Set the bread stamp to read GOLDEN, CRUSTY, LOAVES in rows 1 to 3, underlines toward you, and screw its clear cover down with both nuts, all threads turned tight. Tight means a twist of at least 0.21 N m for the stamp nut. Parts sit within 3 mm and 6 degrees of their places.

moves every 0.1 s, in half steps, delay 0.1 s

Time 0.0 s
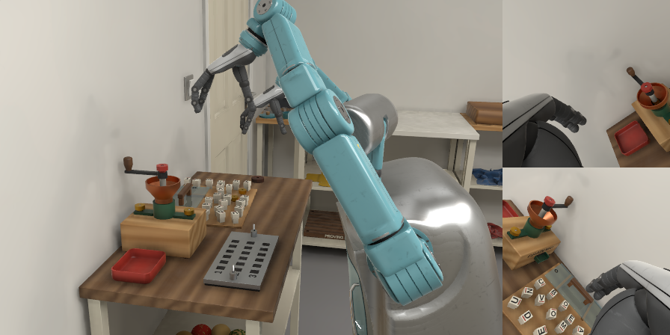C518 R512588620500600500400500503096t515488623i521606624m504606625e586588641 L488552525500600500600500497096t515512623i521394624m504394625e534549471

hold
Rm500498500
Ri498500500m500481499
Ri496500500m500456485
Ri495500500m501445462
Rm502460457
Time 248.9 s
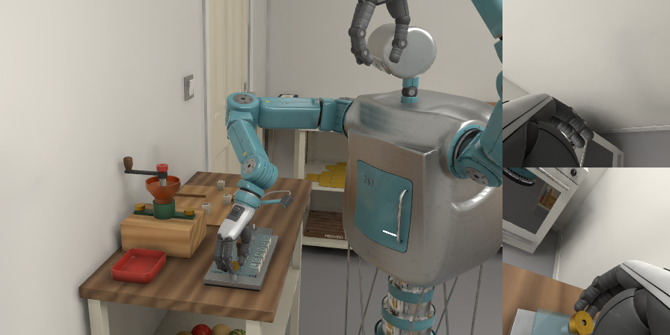C518 R493642513500600500434500425025t515526624i524565625m506567626e496571601 L551517445500600500588500547045t515483624i521423625m504423625e613527445

Rt500503501i500495500
R500500502t500504500i499500500
Rt500506500
Rt500503499i499496499m500498499
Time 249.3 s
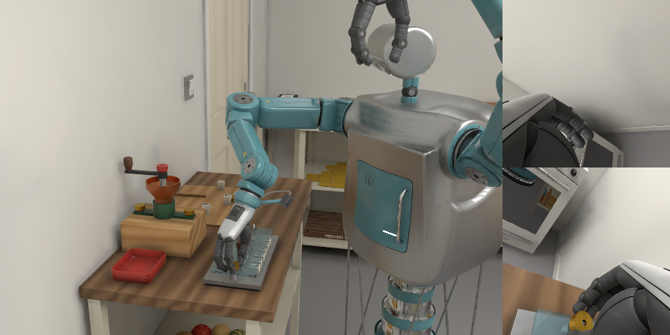C518 R493642513500600500434500425021t515530625i524564626m506568626e496571601 L551517445500600500588500547045t515483624i521423625m504423625e613527445

Rt501513496i499489497m500493497
Rt502521493i498485496m499489496
Rt502522492i498485495m499489496
Rt502525491i497485495m499488496
R498500500502520500500t503527489i497484494m500487495
R498500500502548500500t503528489
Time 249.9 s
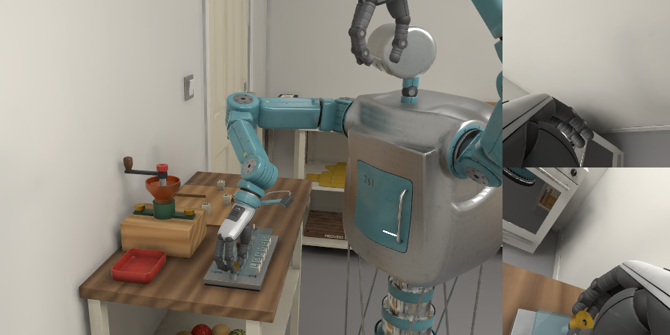C518 R493642513500600500431500428017t515532624i524561626m506566625e496571600 L551517445500600500588500547045t515483624i521423625m504423625e613527445

R498500500500564500500t503527489e508506451
R498500500500568500500t501520493i497488496m499491497
R498500500500568500500
R498500500502568500500
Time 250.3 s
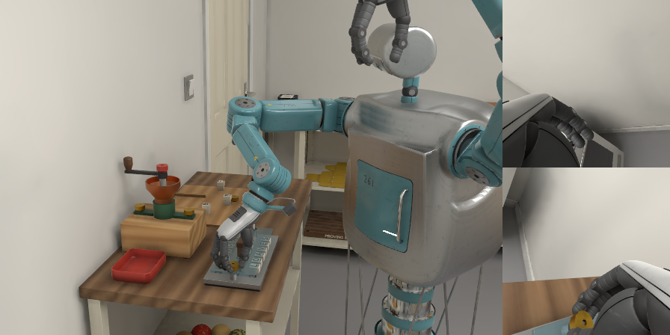C518 R493642512501600499403500474018t515531624i524562626m506566625e498573589 L551517445500600500588500547045t515483624i521423625m504423625e613527445

R498500502502568502500t502523491i497486495m500489496e519510443
R498500502502568502500t503526489i497485494m500488495
R498500502500568500500t503528488i497484494m499487495
R499500504500568500500
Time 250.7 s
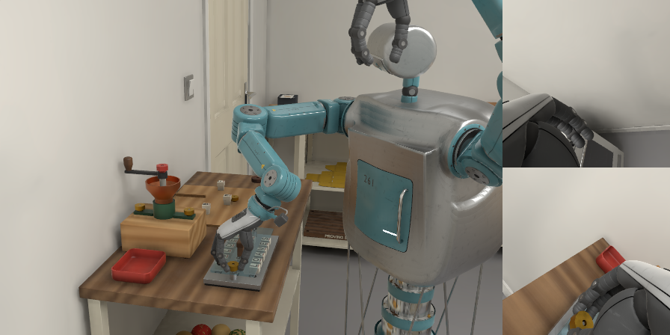C518 R493642512500600499401500517017t515532624i524561626m506566625e502576578 L551517445500600500588500547045t515483624i521423625m504423625e613527445

R499500504502548500500e517508464
R501500504502522500500
hold
hold
